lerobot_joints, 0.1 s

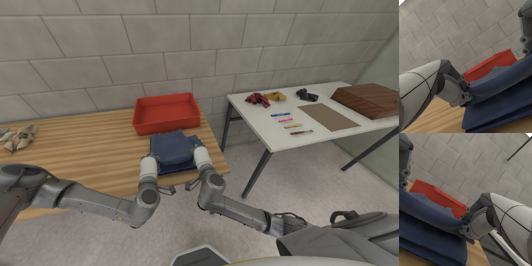R joints 7 24 -51 120 -49 -64 72, 546 -98 93, 67 5 -74, 74 -5 67, 4, tips 16 37 134, 26 55 136, 6 59 136, -11 53 132. L joints 62 41 -113 124 -28 -103 126, 547 86 92, 67 -6 -74, -74 -5 -67, 2, tips 16 -36 135, 26 -54 136, 8 -56 136, -12 -53 132. Torso joints 727. Base. Head -14 43. Camera 135 -20 630, 71 -18 -69, -25 -97 0
{"right_j1.pos": 6.9, "right_j2.pos": 24.0, "right_j3.pos": -51.0, "right_j4.pos": 120.1, "right_j5.pos": -49.4, "right_j6.pos": -63.6, "right_j7.pos": 72.0, "right_grip.pos": 4, "right_thumb_x.pos": 16.3, "right_thumb_y.pos": 36.8, "right_thumb_z.pos": 134.4, "right_index_x.pos": 26.4, "right_index_y.pos": 55.4, "right_index_z.pos": 136.1, "right_middle_x.pos": 5.5, "right_middle_y.pos": 59.0, "right_middle_z.pos": 136.3, "right_ring_x.pos": -11.2, "right_ring_y.pos": 53.0, "right_ring_z.pos": 131.8, "left_j1.pos": 61.7, "left_j2.pos": 41.2, "left_j3.pos": -113.3, "left_j4.pos": 123.7, "left_j5.pos": -28.4, "left_j6.pos": -102.9, "left_j7.pos": 126.0, "left_grip.pos": 2, "left_thumb_x.pos": 16.1, "left_thumb_y.pos": -36.2, "left_thumb_z.pos": 134.9, "left_index_x.pos": 26.3, "left_index_y.pos": -53.8, "left_index_z.pos": 135.7, "left_middle_x.pos": 7.9, "left_middle_y.pos": -55.9, "left_middle_z.pos": 136.3, "left_ring_x.pos": -11.6, "left_ring_y.pos": -52.8, "left_ring_z.pos": 132.3, "t1.pos": 726.7, "forward.pos": 0.0, "left.pos": 0.0, "turn_left.pos": 0.0, "pan.pos": -14.2, "tilt.pos": 43.1}

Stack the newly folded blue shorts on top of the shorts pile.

{"right_j1.pos": 4.7, "right_j2.pos": 24.0, "right_j3.pos": -51.4, "right_j4.pos": 118.9, "right_j5.pos": -53.5, "right_j6.pos": -61.7, "right_j7.pos": 74.9, "right_grip.pos": 0, "right_thumb_x.pos": 21.2, "right_thumb_y.pos": 73.1, "right_thumb_z.pos": 117.8, "right_index_x.pos": 18.9, "right_index_y.pos": 32.4, "right_index_z.pos": 124.5, "right_middle_x.pos": 5.4, "right_middle_y.pos": 46.1, "right_middle_z.pos": 129.3, "right_ring_x.pos": -11.1, "right_ring_y.pos": 51.0, "right_ring_z.pos": 130.9, "left_j1.pos": 59.8, "left_j2.pos": 40.1, "left_j3.pos": -114.2, "left_j4.pos": 122.6, "left_j5.pos": -31.4, "left_j6.pos": -104.3, "left_j7.pos": 125.9, "left_grip.pos": 0, "left_thumb_x.pos": 21.1, "left_thumb_y.pos": -74.9, "left_thumb_z.pos": 116.9, "left_index_x.pos": 18.9, "left_index_y.pos": -32.7, "left_index_z.pos": 125.2, "left_middle_x.pos": 5.1, "left_middle_y.pos": -43.7, "left_middle_z.pos": 128.9, "left_ring_x.pos": -11.5, "left_ring_y.pos": -51.8, "left_ring_z.pos": 131.7, "t1.pos": 727.1, "forward.pos": -0.1, "left.pos": 0.0, "turn_left.pos": 0.0, "pan.pos": -14.2, "tilt.pos": 43.1}
